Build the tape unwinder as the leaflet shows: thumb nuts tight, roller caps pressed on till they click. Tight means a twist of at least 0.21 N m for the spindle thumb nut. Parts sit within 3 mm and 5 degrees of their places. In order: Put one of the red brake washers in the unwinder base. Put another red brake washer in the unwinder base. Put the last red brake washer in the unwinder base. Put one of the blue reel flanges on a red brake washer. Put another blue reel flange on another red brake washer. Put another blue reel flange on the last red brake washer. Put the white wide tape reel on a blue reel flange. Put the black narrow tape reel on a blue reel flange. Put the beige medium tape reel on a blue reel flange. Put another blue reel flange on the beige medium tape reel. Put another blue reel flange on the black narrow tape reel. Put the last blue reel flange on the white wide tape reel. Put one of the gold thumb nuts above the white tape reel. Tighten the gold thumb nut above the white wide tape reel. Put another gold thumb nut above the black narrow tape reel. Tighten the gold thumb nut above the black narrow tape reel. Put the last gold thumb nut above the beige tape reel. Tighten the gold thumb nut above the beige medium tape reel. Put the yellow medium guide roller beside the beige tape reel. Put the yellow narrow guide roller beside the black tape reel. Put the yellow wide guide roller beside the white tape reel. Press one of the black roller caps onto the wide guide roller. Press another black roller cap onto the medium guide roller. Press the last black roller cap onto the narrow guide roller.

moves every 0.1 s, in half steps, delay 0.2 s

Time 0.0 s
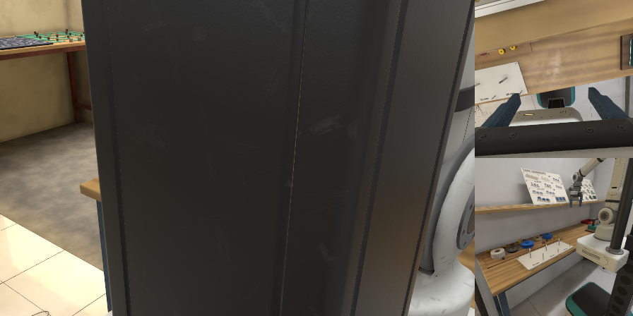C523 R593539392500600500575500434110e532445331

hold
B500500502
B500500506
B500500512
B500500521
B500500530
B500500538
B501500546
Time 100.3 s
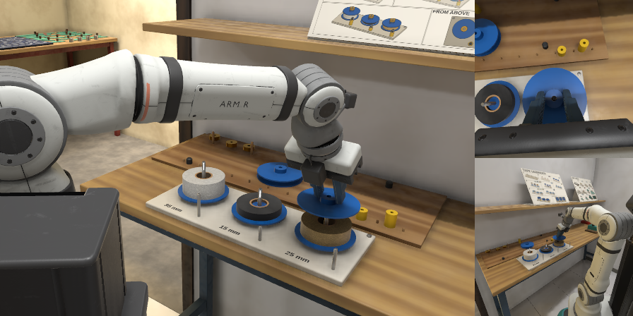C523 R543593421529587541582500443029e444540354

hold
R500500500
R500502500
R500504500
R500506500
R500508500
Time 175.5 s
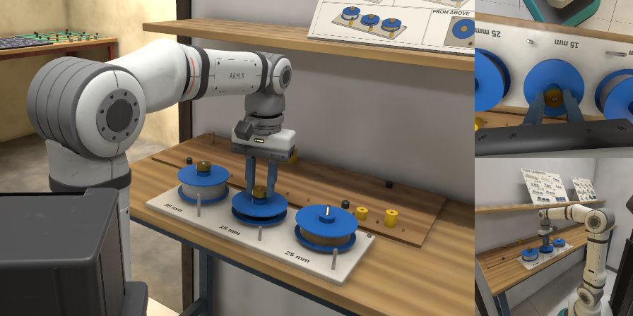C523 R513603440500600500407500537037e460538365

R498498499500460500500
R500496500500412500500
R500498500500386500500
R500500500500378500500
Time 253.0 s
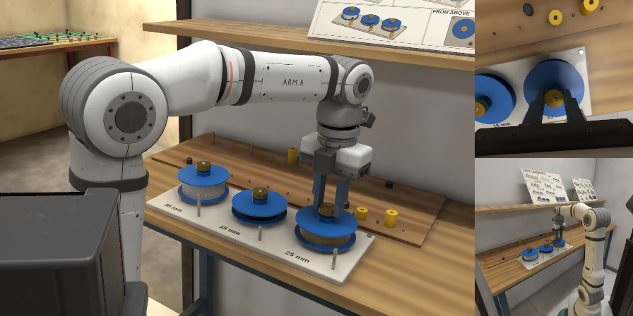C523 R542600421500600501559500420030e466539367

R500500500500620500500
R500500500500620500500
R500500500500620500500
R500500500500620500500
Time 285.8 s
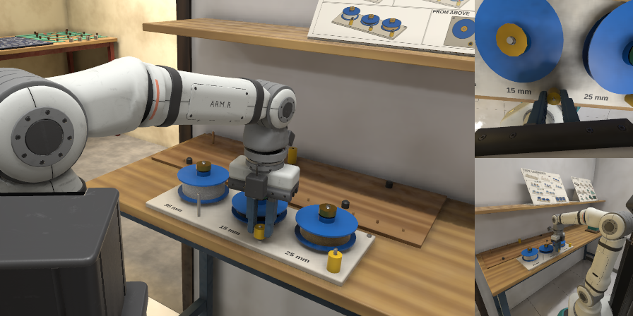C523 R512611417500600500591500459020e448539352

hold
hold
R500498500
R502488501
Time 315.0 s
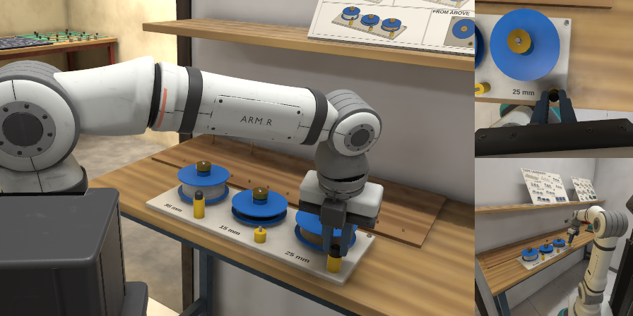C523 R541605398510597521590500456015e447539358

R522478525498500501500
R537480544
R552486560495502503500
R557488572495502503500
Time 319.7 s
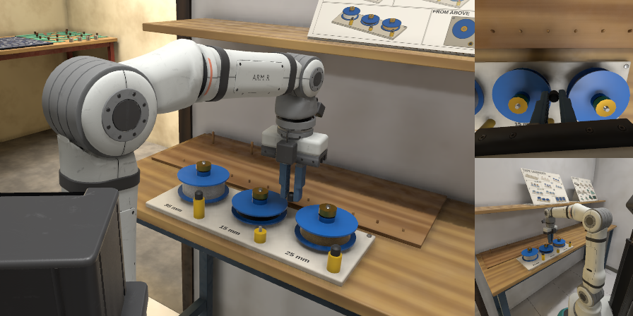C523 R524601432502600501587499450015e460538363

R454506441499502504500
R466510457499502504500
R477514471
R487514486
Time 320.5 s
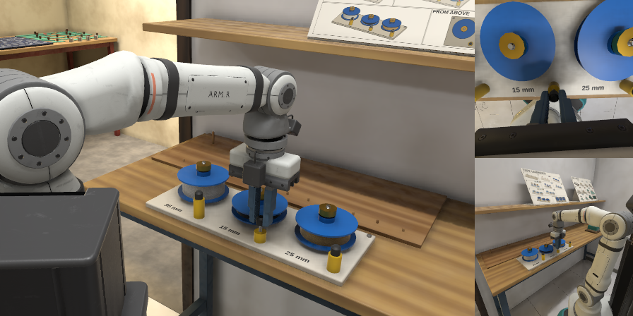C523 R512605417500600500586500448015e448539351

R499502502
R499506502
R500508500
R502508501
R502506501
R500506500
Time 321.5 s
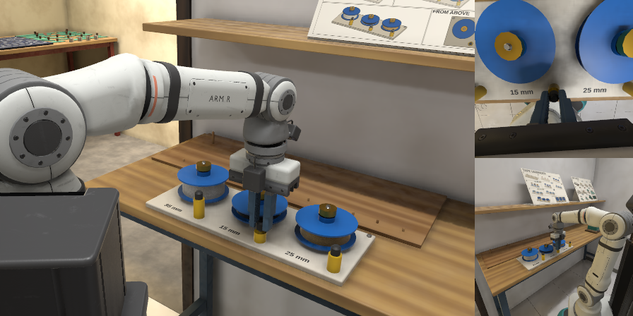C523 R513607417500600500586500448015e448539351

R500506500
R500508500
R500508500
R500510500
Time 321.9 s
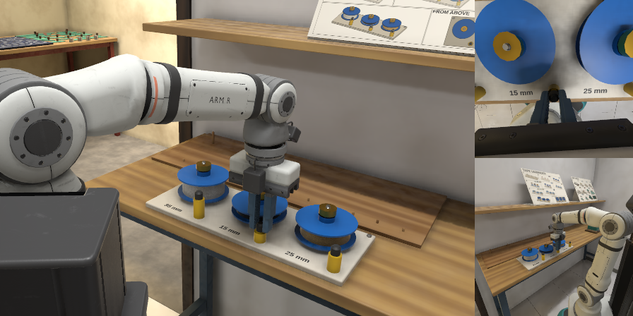C523 R513608417500600500586500448015e448539351

R500512500
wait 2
R499504502
R499500502
R499496502
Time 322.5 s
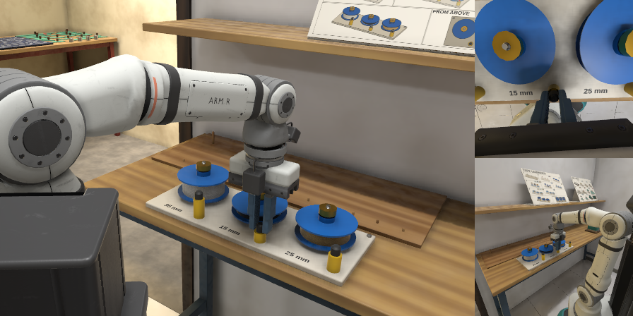C523 R512608417500600500586500448015e448539351

R499494502
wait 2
R499496502500500500514
hold
R499486502
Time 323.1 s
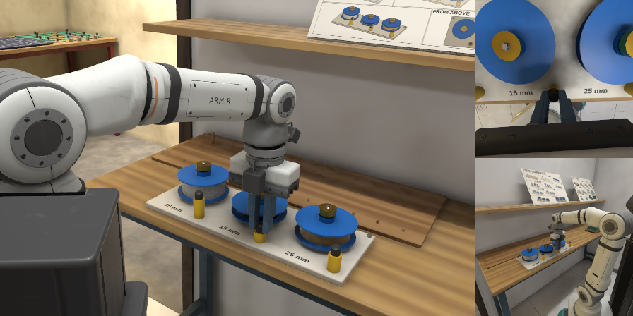C523 R512608417500600500586500448015e448539351

R499474502502500501518
R500466500
R500462500500500500514
R500464500
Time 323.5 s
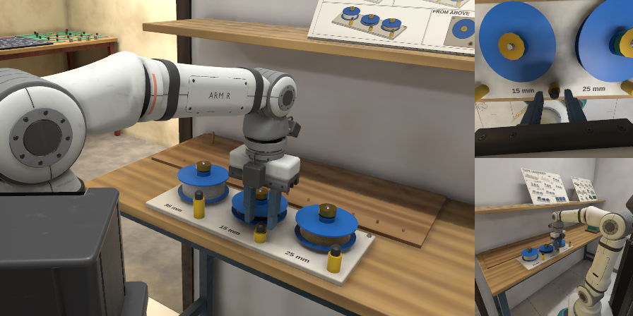C523 R512604417500600500586500449033e448539351

R500468500500500500520
R500470500
R500470500500500500520
R500470500
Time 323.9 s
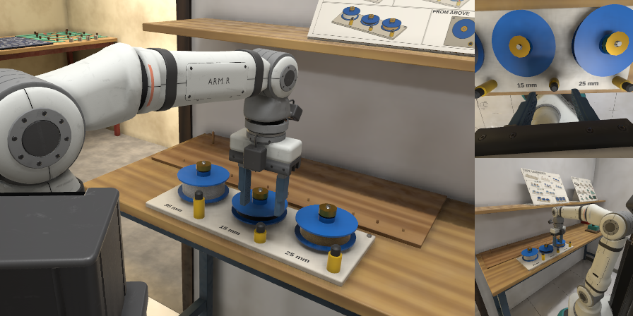C523 R512596417500600500586500449062e448539351

R500470500500500500519
R500470500
R500470500500500500519
R500470500
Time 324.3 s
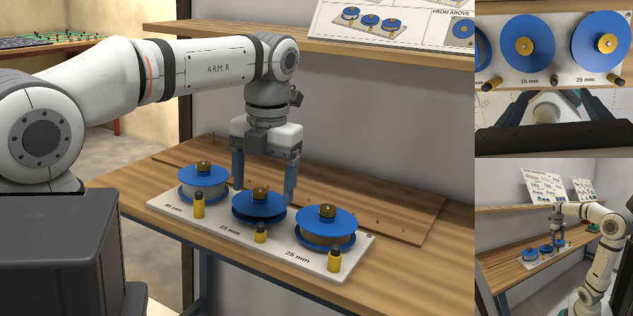C523 R512590417500600501586500449090e448539351

R500470500500500500512
R500466500
R500462500
R500456500
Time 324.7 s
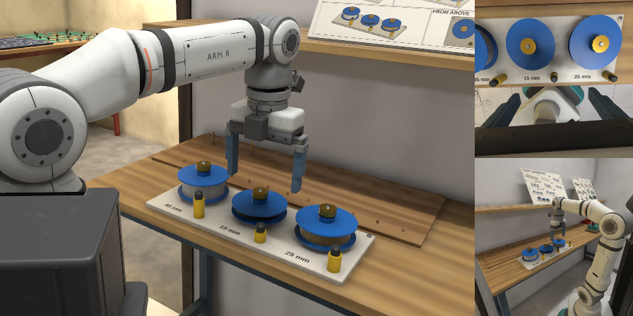C523 R512583417500600501586500449110e449539352

R500454500
R502464501
R502476501
hold
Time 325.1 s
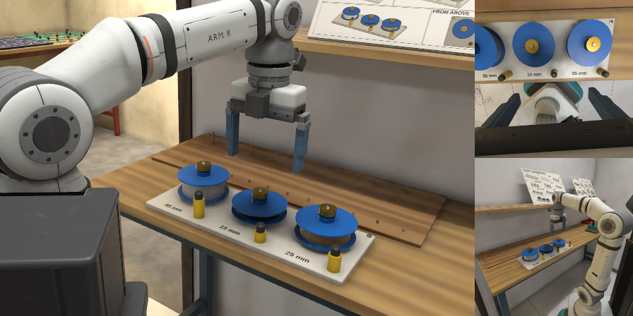C523 R513574417500600501586500449110e450539353

hold
hold
hold
hold
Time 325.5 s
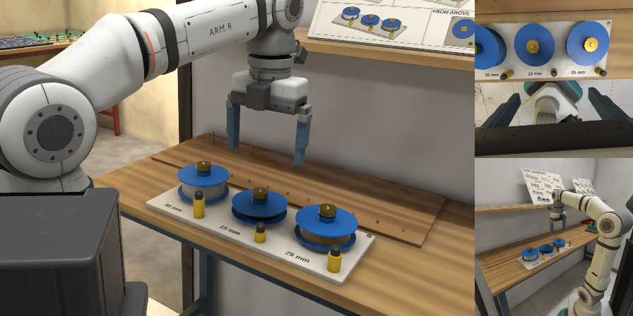C523 R513573417500600500586500449110e450539353

hold
hold
hold
hold
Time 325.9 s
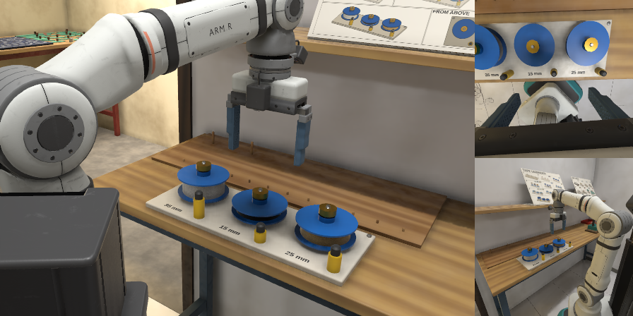C523 R513573417500600500586500449110e450539353

hold
hold
hold
hold
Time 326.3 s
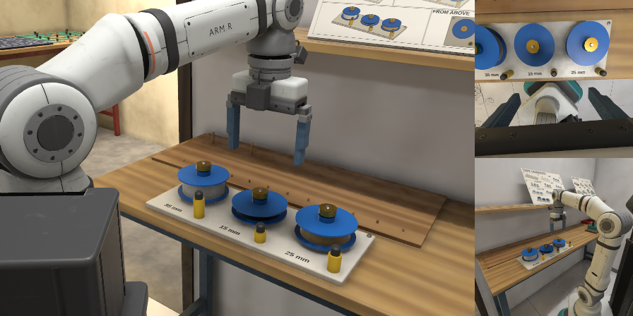C523 R513573417500600500586500449110e450539353

done
